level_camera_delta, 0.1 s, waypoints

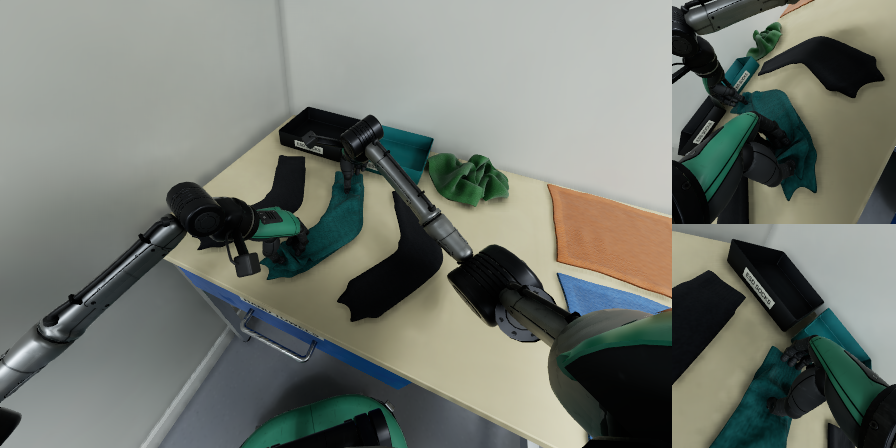R 51 430 528, 0 100 1, 6 -1 100, 60, tips 15 10 124, 21 85 125, 4 85 125, -12 85 122, -27 87 109. L -80 430 280, 1 100 3, -79 3 -61, 24, tips 15 -30 123, 21 -66 125, 4 -71 125, -12 -64 122, -27 -66 109. Base. Head -15 40. Camera 1248, 3 76 65, 100 -4 0

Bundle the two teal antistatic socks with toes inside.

R500500499500500500497t500503500i500497500m500497500r500498500l500498500 L499500500500500500500t500501501i500501500m500500500r500500500l500500500 B500500500
